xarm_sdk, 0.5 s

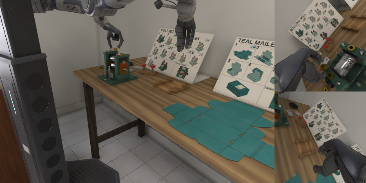R 375 -373 247, 0 0 -100, 94 35 0, 44, tips 15 17 124, 22 76 126, 4 76 126, -13 76 121, -27 78 109. L 469 90 185, 0 1 -100, -82 57 1, 31, tips 15 -23 125, 24 -70 126, 6 -70 125, -10 -40 66, -21 -39 59. Base. Camera -405 -717 411, 74 54 -41, 59 -81 0
right.set_servo_cartesian([374.8, -373.4, 247.1, 180.0, 0.1, 110.5])
right.set_gripper_position(386)
right.move_thumb(15.0, 17.5, 124.2)
right.move_index(21.5, 76.0, 125.7)
right.move_middle(4.1, 76.1, 125.7)
right.move_ring(-12.7, 76.3, 121.2)
right.move_little(-27.4, 78.3, 109.0)
left.set_servo_cartesian([469.2, 89.9, 184.6, 179.7, 0.3, -124.8])
left.set_gripper_position(278)
left.move_thumb(15.1, -23.4, 124.6)
left.move_index(23.8, -69.9, 125.6)
left.move_middle(5.9, -69.7, 125.2)
left.move_ring(-9.7, -40.0, 66.0)
left.move_little(-21.1, -39.2, 59.4)
base.move(0.0, 0.0, 0.0)

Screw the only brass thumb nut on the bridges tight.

right.set_servo_cartesian([374.9, -373.4, 247.1, 180.0, 0.1, 110.5])
right.move_thumb(15.2, 17.3, 124.2)
right.move_index(21.5, 76.7, 125.6)
right.move_middle(4.2, 76.2, 125.7)
right.move_little(-27.4, 78.4, 109.0)
left.set_servo_cartesian([470.8, 89.4, 184.9, 179.9, 0.2, -70.2])
left.set_gripper_position(276)
left.move_thumb(15.2, -23.3, 124.6)
left.move_index(23.7, -70.0, 125.5)
left.move_middle(5.8, -69.7, 125.1)
left.move_ring(-9.8, -39.9, 66.1)
left.move_little(-20.7, -39.0, 59.1)
